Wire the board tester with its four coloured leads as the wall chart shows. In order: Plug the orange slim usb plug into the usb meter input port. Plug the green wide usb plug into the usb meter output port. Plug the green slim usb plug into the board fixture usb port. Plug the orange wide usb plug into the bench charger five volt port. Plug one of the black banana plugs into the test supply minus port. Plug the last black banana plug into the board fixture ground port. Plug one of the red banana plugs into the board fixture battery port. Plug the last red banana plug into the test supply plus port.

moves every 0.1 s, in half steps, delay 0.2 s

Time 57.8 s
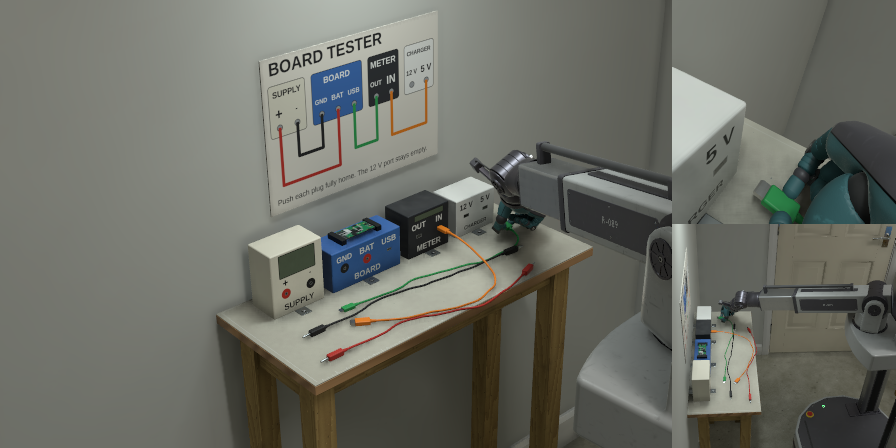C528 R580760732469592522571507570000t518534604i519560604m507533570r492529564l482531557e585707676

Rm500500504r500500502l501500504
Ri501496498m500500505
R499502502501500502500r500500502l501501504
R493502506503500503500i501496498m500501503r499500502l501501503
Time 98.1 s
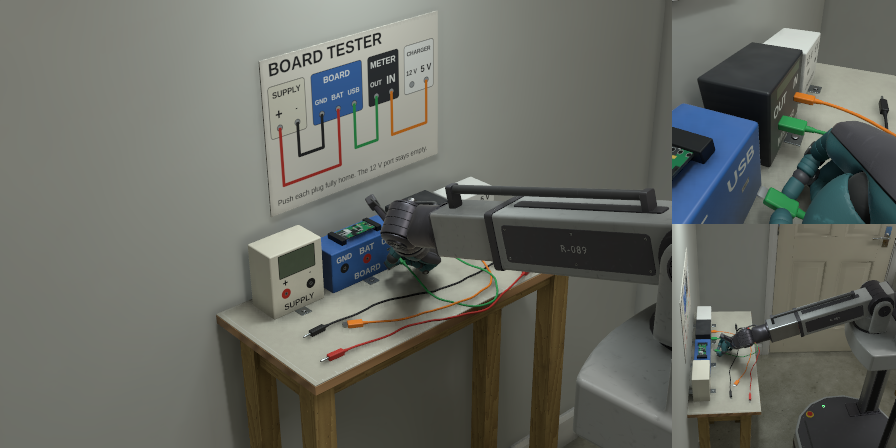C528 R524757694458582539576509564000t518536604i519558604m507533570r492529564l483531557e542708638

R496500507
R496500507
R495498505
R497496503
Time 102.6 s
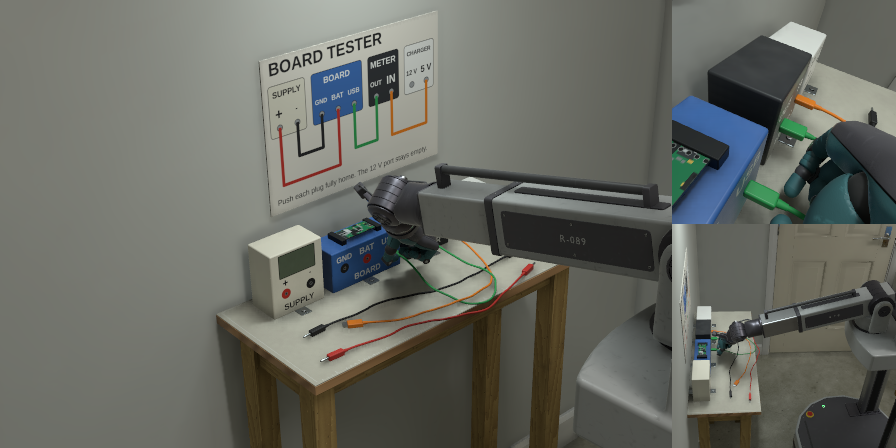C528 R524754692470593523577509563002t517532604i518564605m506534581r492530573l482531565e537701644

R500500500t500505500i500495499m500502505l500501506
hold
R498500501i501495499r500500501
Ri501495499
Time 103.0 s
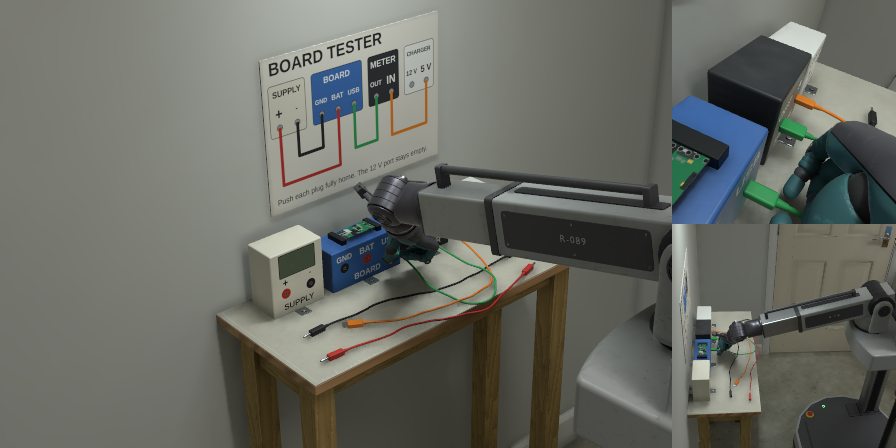C528 R524754692470593523577509563000t517535604i519560604m506536586r491532578l482532570e537700644

Rt501501500
Rt500502501i500495499
Rt500503500i500501500
Ri500501500
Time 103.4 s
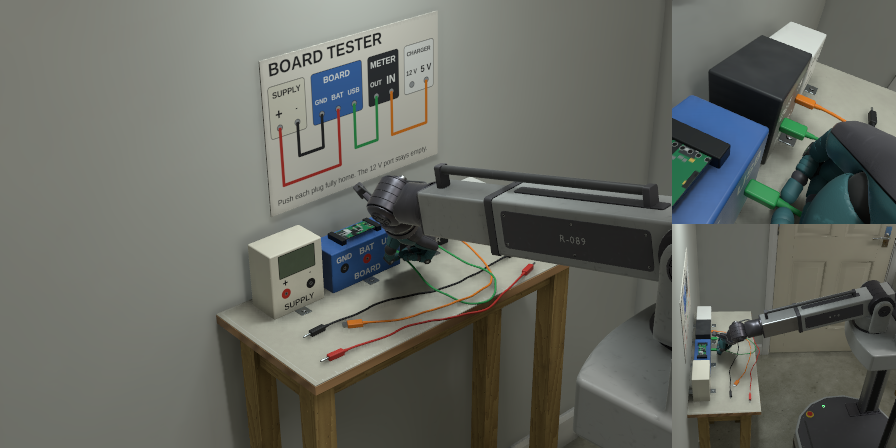C528 R524754692470593523577509563000t518537604i519556604m506536587r491531579l482532570e537700644

R499500502t500502498i501496497m500500499r500500498
R497500505t501505496i502492495m500498496r500499496l501500497
R496500507t501507495i502490494l502499496
R492500510i501492495m500498496r500499496
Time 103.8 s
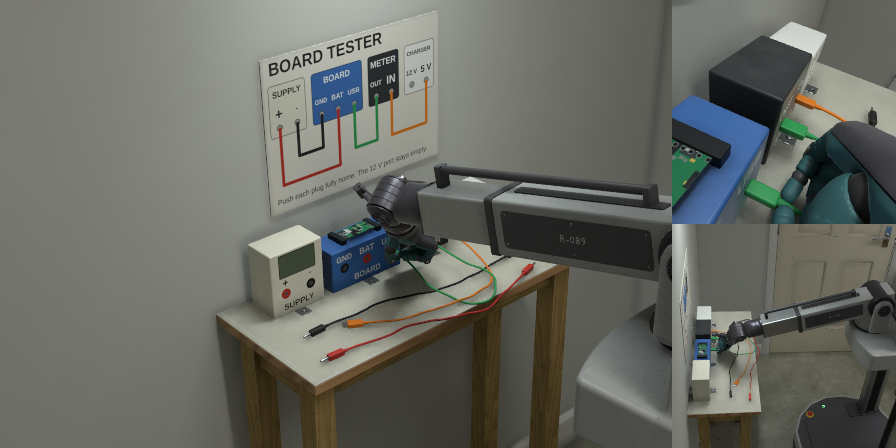C528 R524754692470593523577509563000t517539603i520555603m506536585r491531578l482532569e537700644

R489500511i501491495m500498496r500499496l501499496
R489500511t502507496m500498496r500499496l501499496
Rm500499496r500499496l501499496
Rm500499496r500499496l501500496
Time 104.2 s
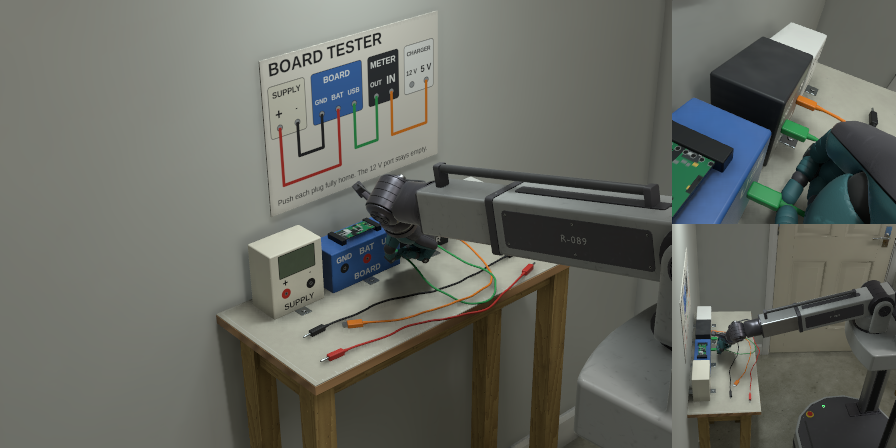C528 R524754693470593523578509562000t515539602i519555603m506533580r491530573l483531564e536700645

Rm500499496r500499496l501500497
Rm500499496r500499496l500500497
hold
R494502508t503504499i501495497m500500501r500501500l500500502
R495502505t502498501i499503500m500500505r500501503l500500505
R497502505t502493502i499508502m500503510r500502509l499502510
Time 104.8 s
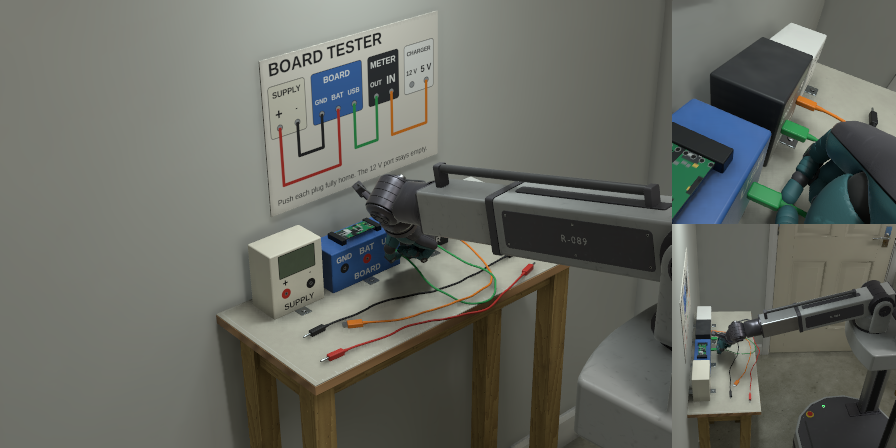C528 R524754693470593523578510562000t515539603i519555603m507532575r492529568l483530559e536701645

Rt502492503i499509502
R497500505t502492503i499508502r500502506
Rt503494502i499503501m500501503
R502502499t501499499m500501502l500501503
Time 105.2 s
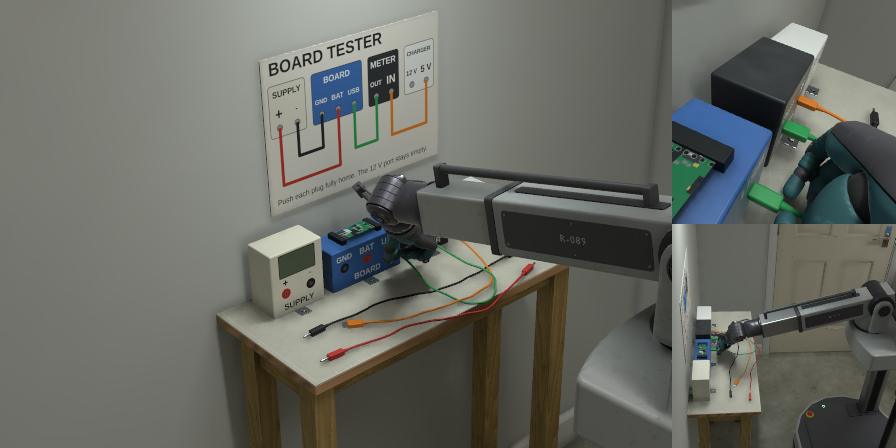C528 R523754693470593523577510563002t517532605i518564605m507535584r492531577l482532568e536700645

R507502494t500501499i500499500m500501502
hold
R504500499
hold
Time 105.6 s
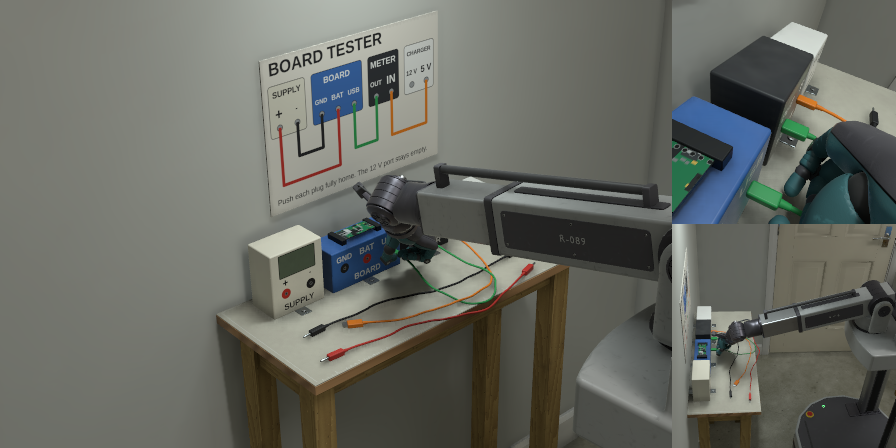C528 R524754692470593523577509563003t517531604i518564605m507535586r492532579l482533570e537700644

hold
R503480487499496498500t500498500i499502500
R507460471499490498500t500496500i499503500
R499462459499480496500
R489474453498472492500i500502500
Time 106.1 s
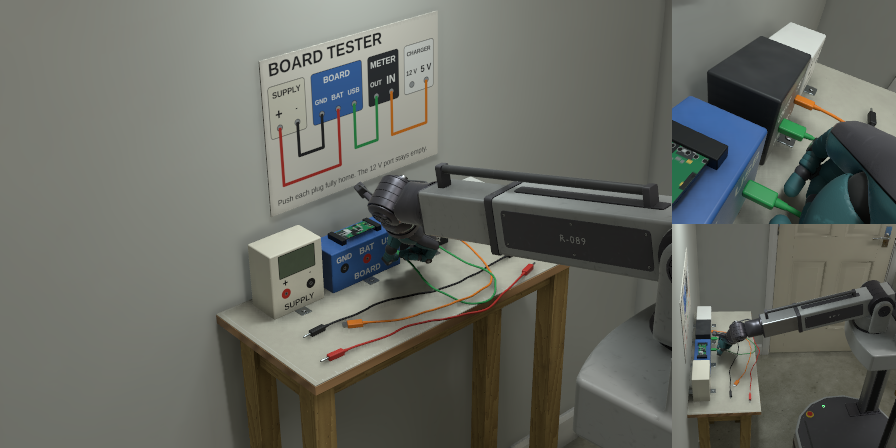C528 R525751691471593522576509564004t517531604i518565605m507536587r492532579l482533570e539697641

R478484450497466490500
R476490449497464490500
R474496449500462492500
R474498449498462492500
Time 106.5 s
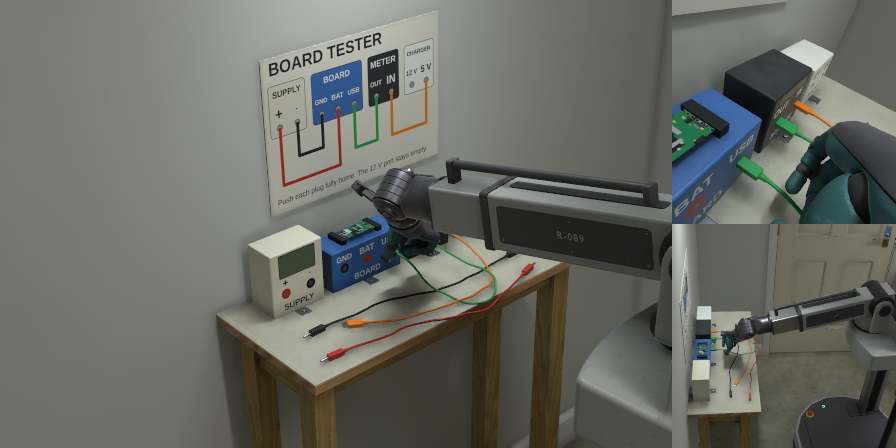C528 R522746680472595515562506579009t517528604i518567605m507536587r492532579l482533570e540693631

R476502449497462490500
R476506449497462490500
R474510451498464492500
R474512451498464492500
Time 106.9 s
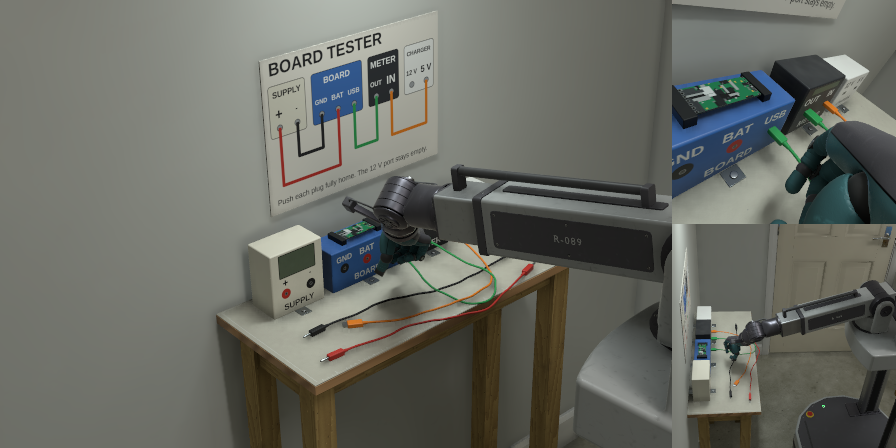C528 R517746668476597507538503592009t517528604i518567605m507536587r492532579l482533570e541693622

R474514451497462490500
R474518451497462490500
R475528455498468492500
R476536463498474494500
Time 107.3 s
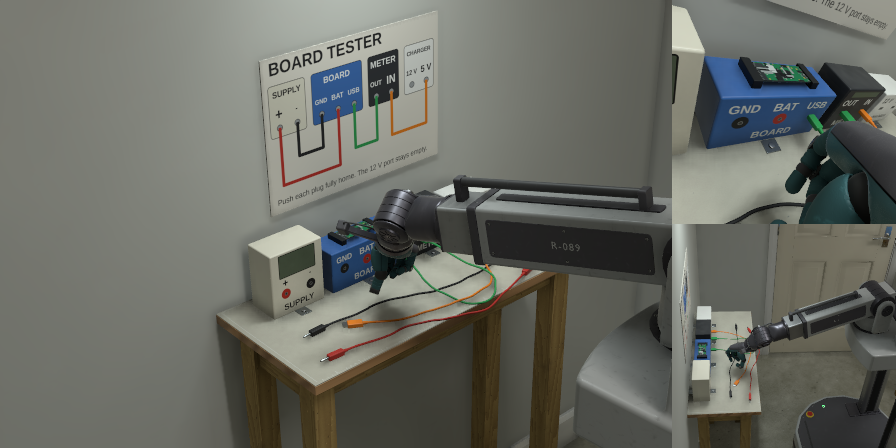C528 R512749657482598500512502599009t517528604i518567605m507536587r492532579l482533570e541694614

R477540475497482497500
R484538488498490499500
R491524498
hold
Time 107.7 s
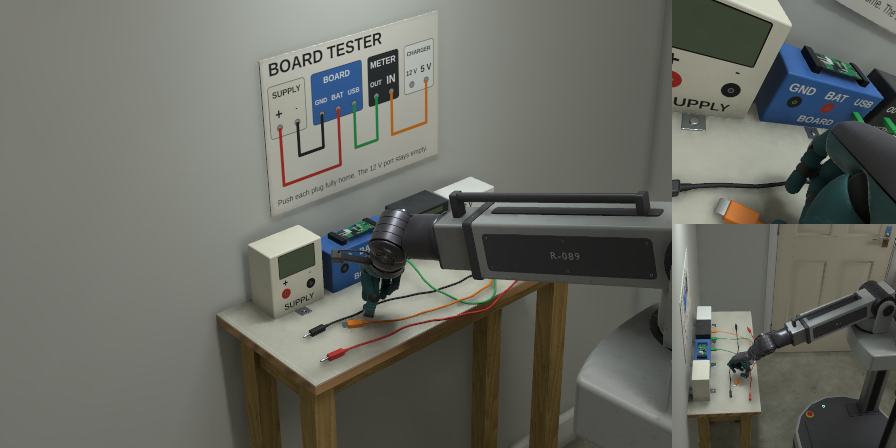C528 R507756650486599496495503600009t517528604i518567605m507536587r492532579l482533570e539700611

hold
hold
hold
R498506501500494500500
R494510500500490500500
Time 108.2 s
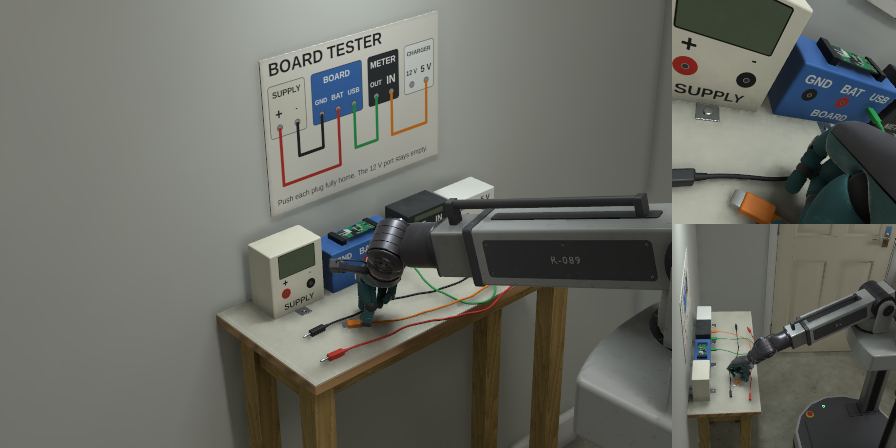C528 R506758650486599496494503600009t517528604i518567605m507536587r492532579l482533570e539701611

R494512502500488500500
R494512502500488500500
R496514501
R499514502
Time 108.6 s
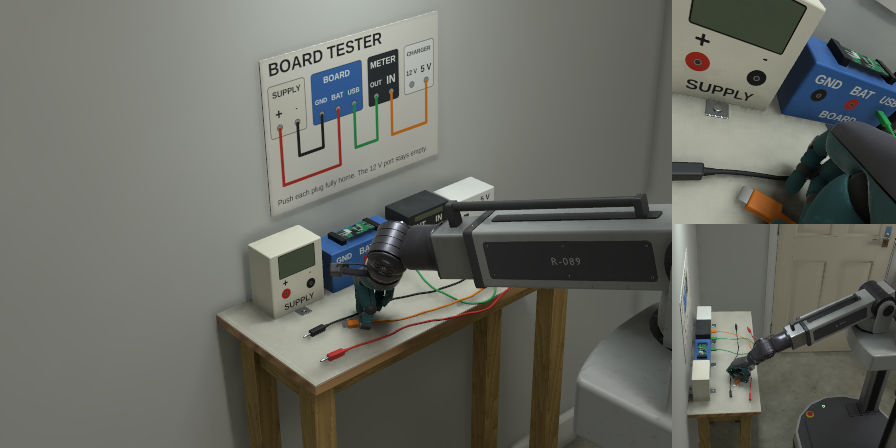C528 R505760649487599495487503599009t517528604i518567605m507536587r492532579l482533570e539703612

R501514502500498500500
R501514502
hold
hold
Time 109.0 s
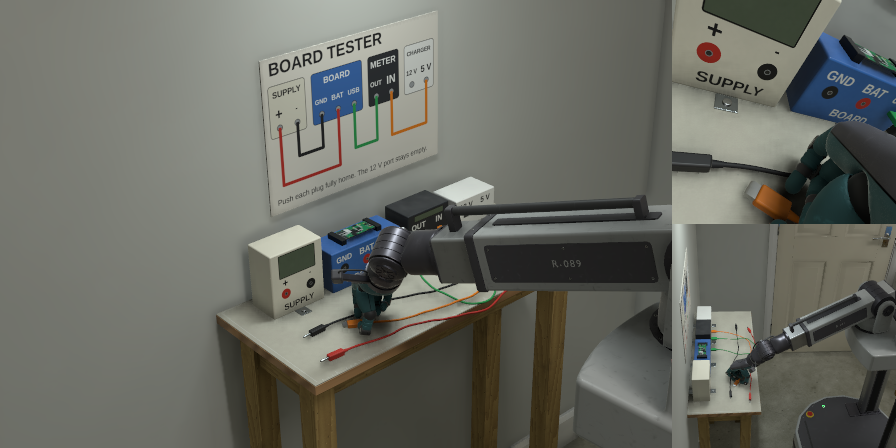C528 R505763649487599495485503599009t517528604i518567605m507536587r492532579l482533570e539705612

Ri499501502
hold
R500506500t500502500i499500502
Rt500505500i500497501
R499506498i500496501
Rt500504500
Ri500496500
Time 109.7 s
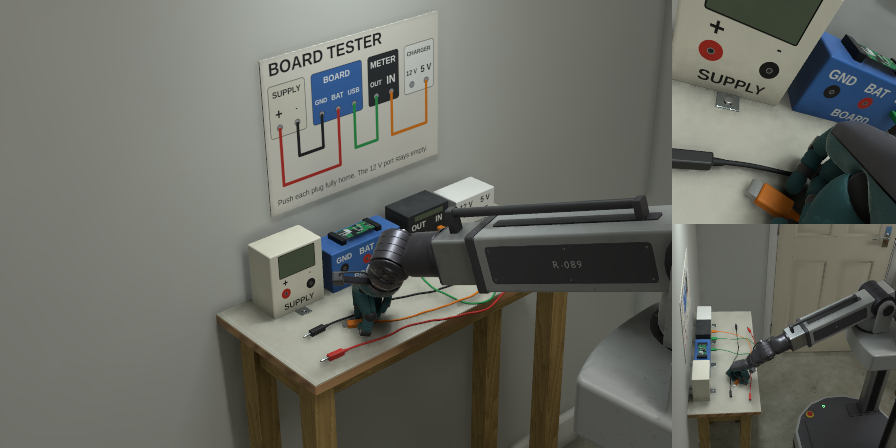C528 R505763649486599495485503599004t517531604i518565604m507536587r492532579l482533570e539706612

Ri500496500
Rt500502500
Rt500499499i500499500r500499499
Rt500502499i500498499m500500497r500499497l501499498
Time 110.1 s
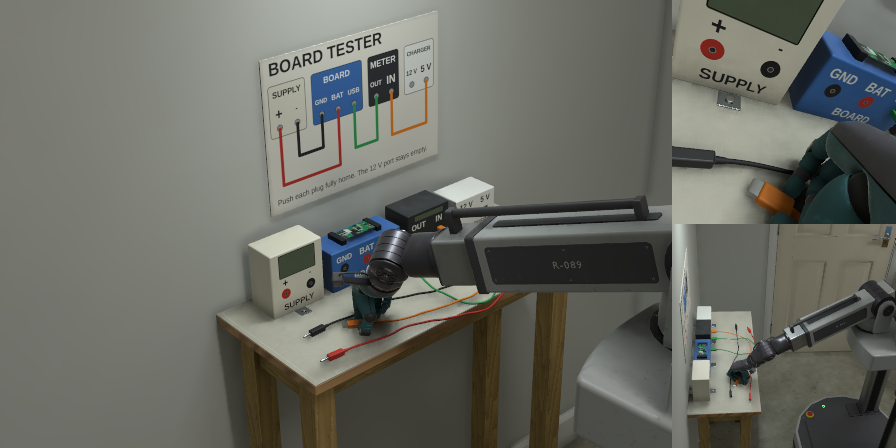C528 R505763649487599495485503599000t517533604i518561604m507536587r492532579l482533570e539706612

Rt501504498i501495498m500498496r500499496l501499496
Rt501505498m500498496r500499496
Rt501506498i501494498m500498496r500499496l502499496
Rm500498496r500499496l501499496
Rm500499496r500499496
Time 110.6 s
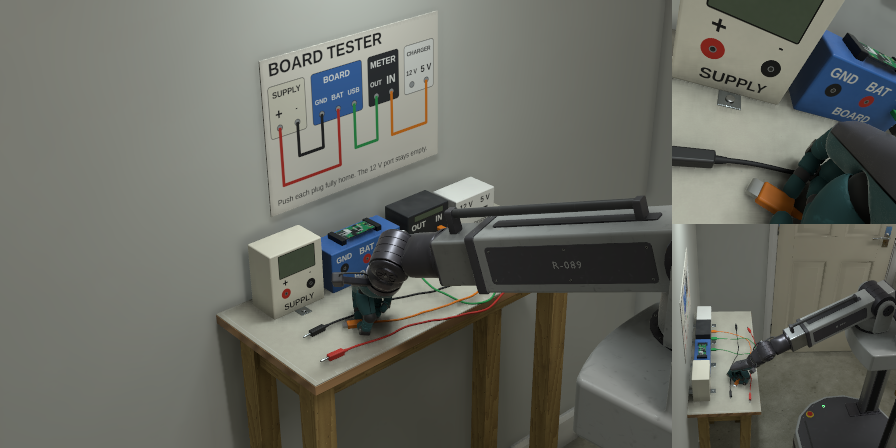C528 R505763649487599495485503599000t518534603i519561603m507534583r492530575l483532567e539706612

Rm500499496r500499496l501499496
Rm500499496r500499496l501500496
R499496502m500499496r500499496
R499488502m500499496r500499496l500500498
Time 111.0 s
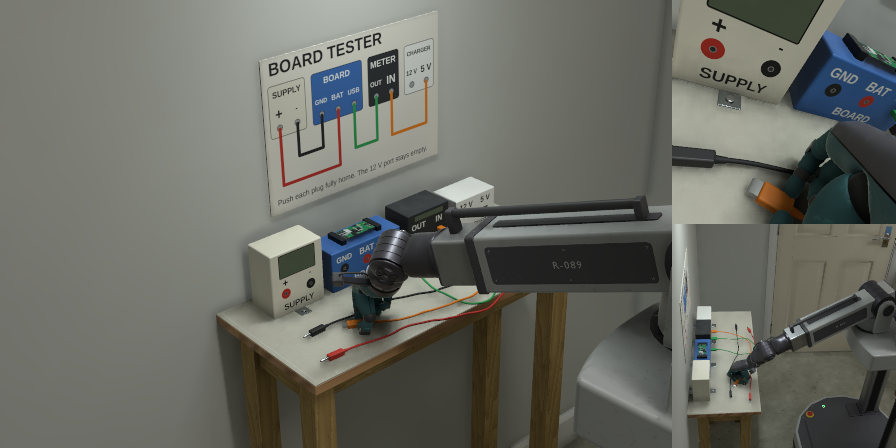C528 R505763649487599495485503599000t518534604i519561604m507533578r492529571l484530562e539706612

R497484503500504500500t500504497m500499496r500499496l500500498
R496484501501508502500t500502498i501496498m500500497r500500496
R491490498499514504500t500501499i501497499m500501499r500501498l500501501
R487496497500522506500m500501502l500501503
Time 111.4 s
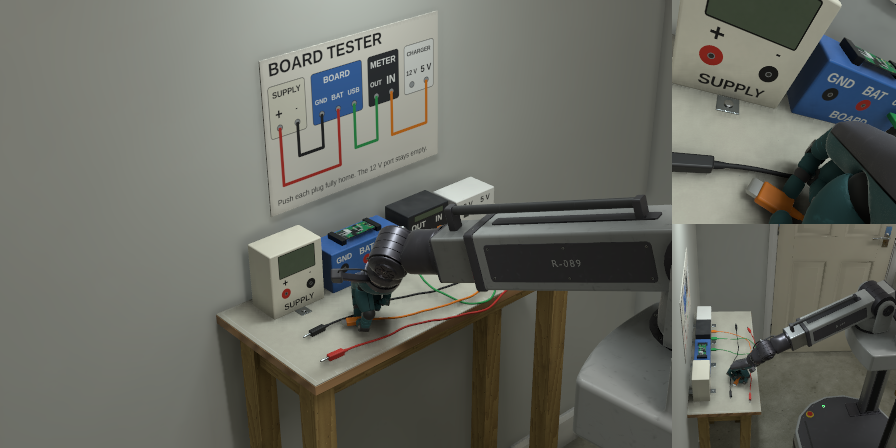C528 R504761649486599495486503599000t518534604i519561604m507531573r492528567l483530558e538703611

R481498499502528506500m500501503r499501501
R477500500502532508500i500496498m500501503l500500503
R474500497502536508500t500502499
R474500497502538508500t500503498i501495497m500500499r500500498l501500501
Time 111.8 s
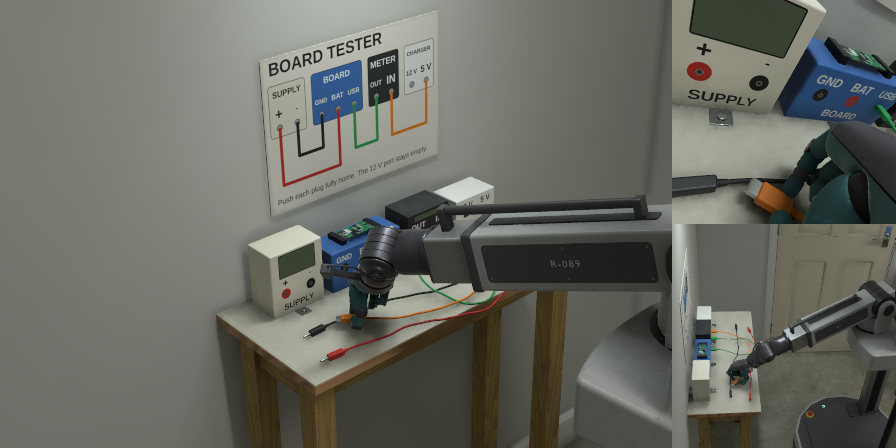C528 R501760648482598499503502600000t518534604i519561605m507533575r492529567l483531559e533704609

R474500497503538510500i501494497m500500497r500500497l501500499
R474502497503538510500t500504498m500500496r500500496l501500498
R474502497500538508500t500505497i501493496r500500496
R472500497500538508500m500500498l501500499
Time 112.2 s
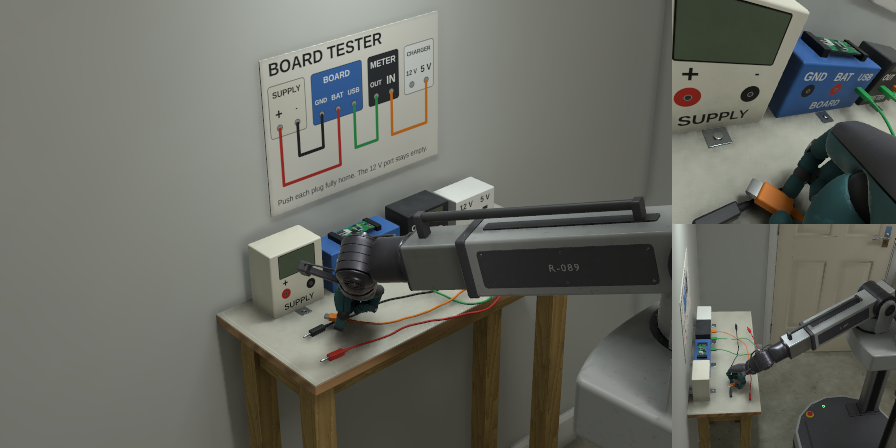C528 R495760648476597506530501595000t518534604i519561604m507533573r492529567l483531559e523705606

R472500495502538508500r500500497
R474502497502538508500i501494497m500499499
R473502499503536510500
R471502501501534510500
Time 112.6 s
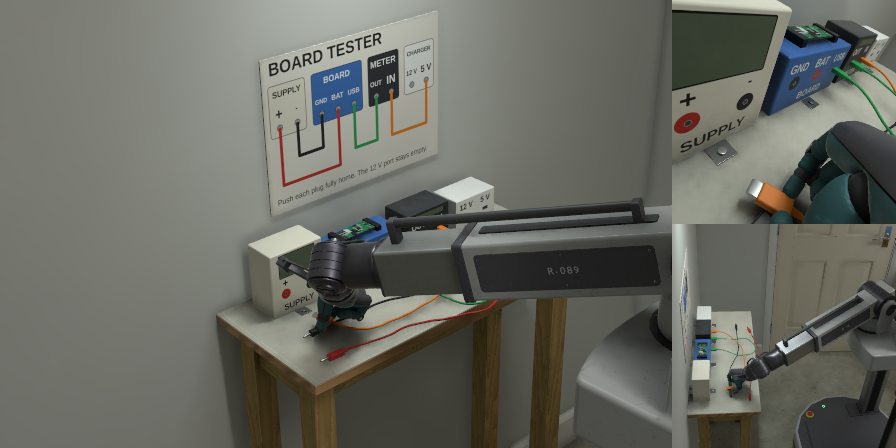C528 R489760647473595515555503583000t518534604i519560604m507533571r492529565l483531557e511706605

R472502503500532508500
R472502510502526506500
R473502516501518504500t501504498m500500499
R477504521499510502500t501502499i501496499m500501500
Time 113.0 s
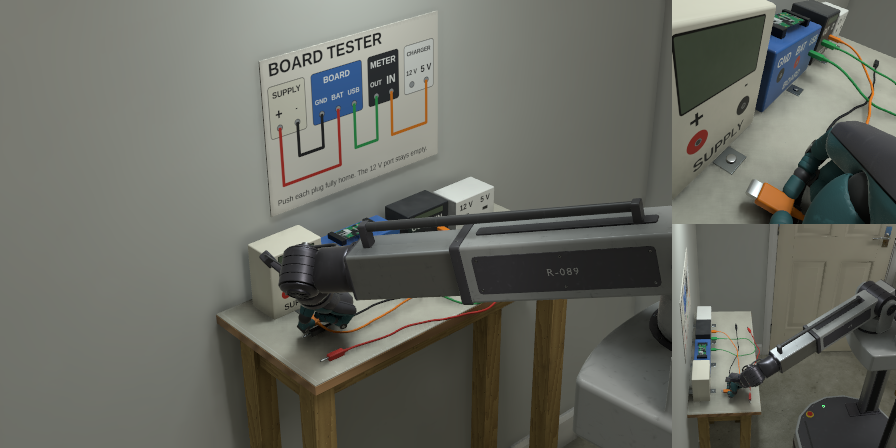C528 R483760647471593523574506567000t517534604i519561604m507532570r492529564l483531557e501707606

R486502516t500501499i500497499m500501502r499501500l501500502
R494500508500502500500m500501504r499501501l501500504
Rm500500505r499501502
Ri501496498r500500502l500500504
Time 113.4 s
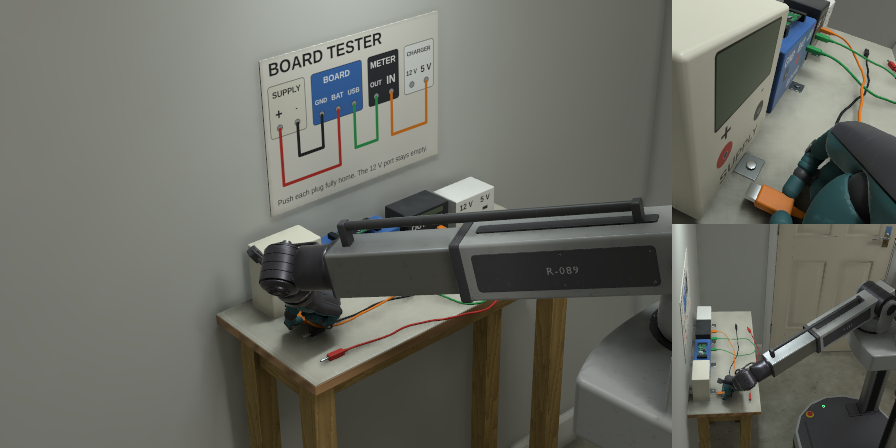C528 R479761650472593525578507562000t518534604i518561605m507533571r492529565l483531558e496707609

hold
hold
R497500505502504501500
R492502510505510505500i500497498m500501502r499500500l501500502
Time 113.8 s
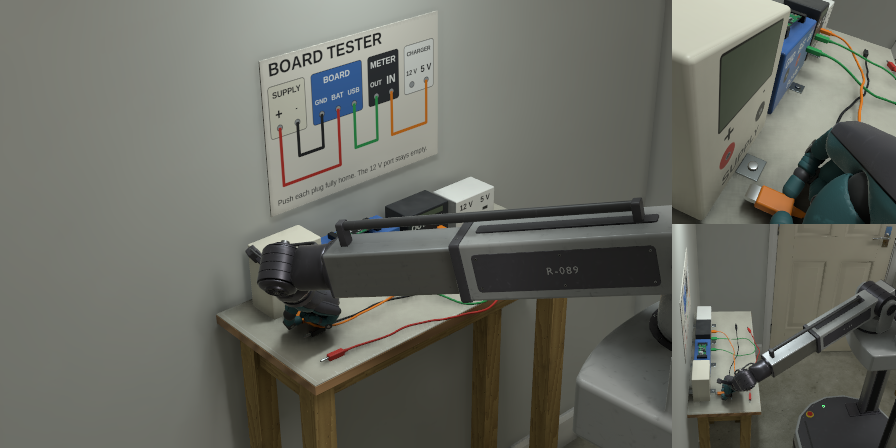C528 R479761650472592526578507562000t517534604i519561605m507533575r492529568l483531561e496707609

R489502511506512507500
R489502511505512505500i501496498r500500501
R490502511505508503500m499500501l501501502
R490502511
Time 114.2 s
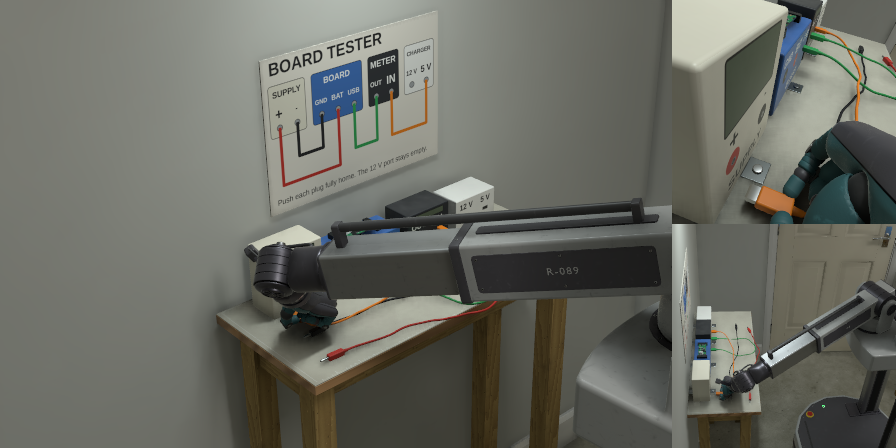C528 R477761652471591531582507557000t517534604i518561604m507533577r492529569l483530562e493708609

R492504510502502501500
R494504510
R496506507
R498508507t501502499r500500498l501500500
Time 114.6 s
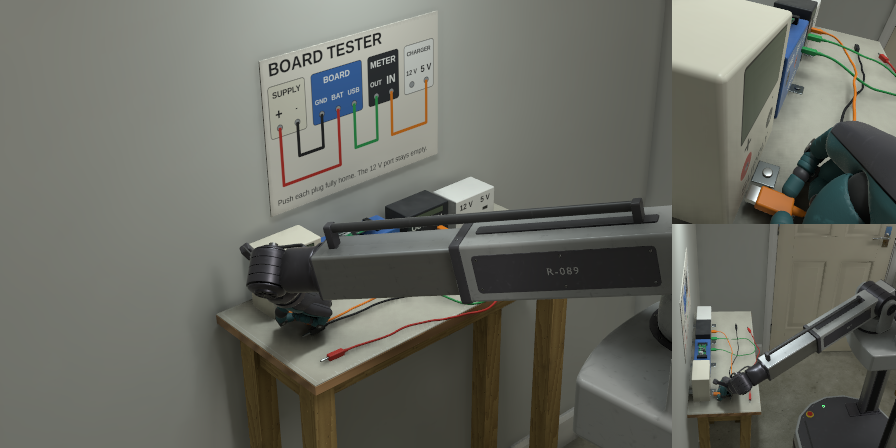C528 R476761654471590534584506554000t517534604i519561604m506533577r492530570l483531563e491709610

R498510507t501503499i500495498m500500499
R498510507t501502499i500496498r500500497l501500499
R497508505
R498510507i501495498m500500499
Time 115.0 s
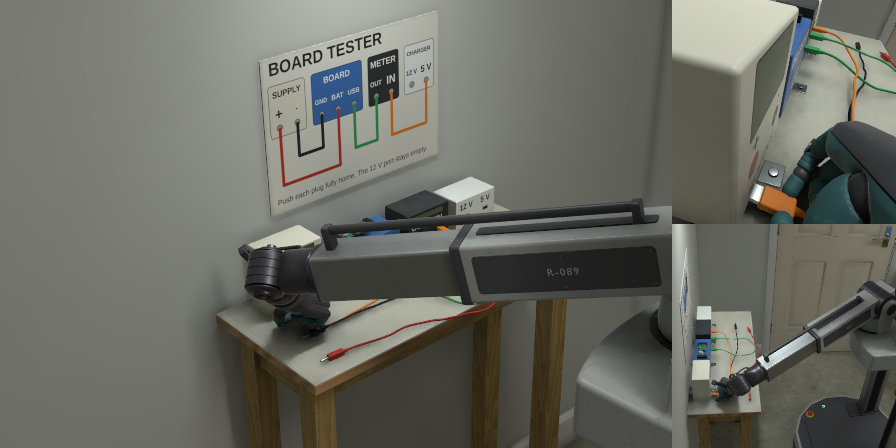C528 R475762654471590534584506554000t517534604i519561604m506533577r492530570l483531562e490710611

R496510507
R496512507r499500498
hold
hold
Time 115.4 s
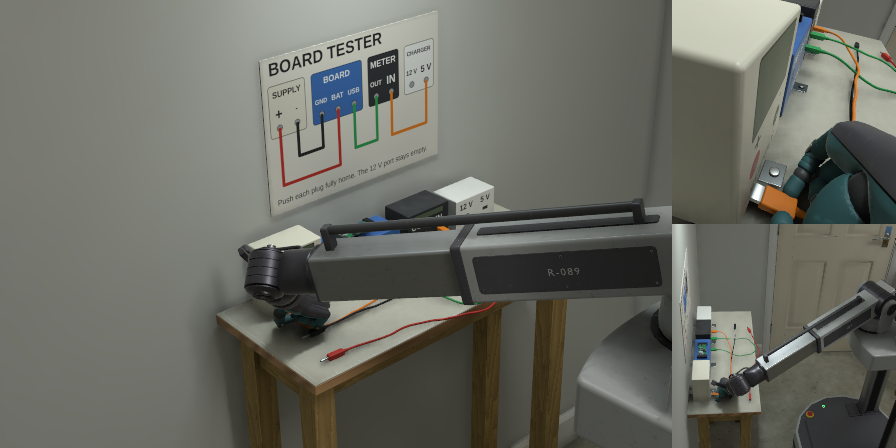C528 R475762655472590533584506554000t517534604i519561604m506533576r492530569l483531561e490711611

hold
hold
hold
R497506505t501504498i501494497r500500499
R499502502t501509495i502490494
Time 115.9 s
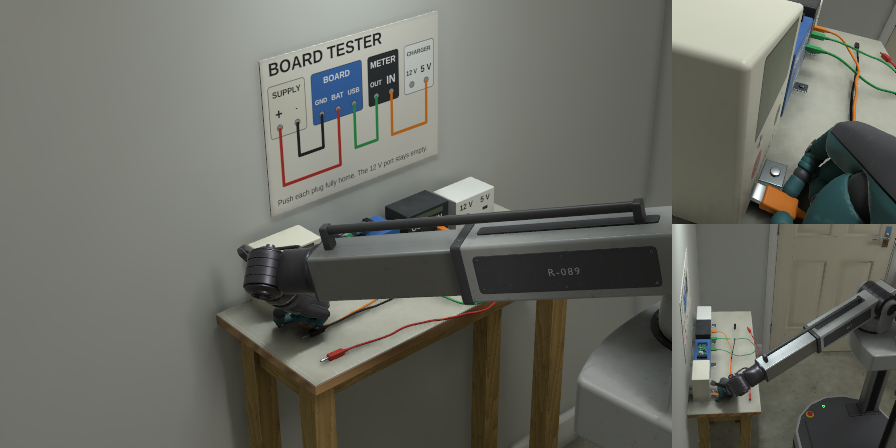C528 R475762655472590533584506554000t517534604i519561604m506533576r492529568l483530560e490711612

R502496499t502515492i503485491m500500499r500500498l501501500
R505490495503500503500t502516491i503484490m501499497r500500496l501500499
R511476489503500505500m501499496l500500498
R519462485506500507500t502515491i502487492m500499496r500500496l500500498
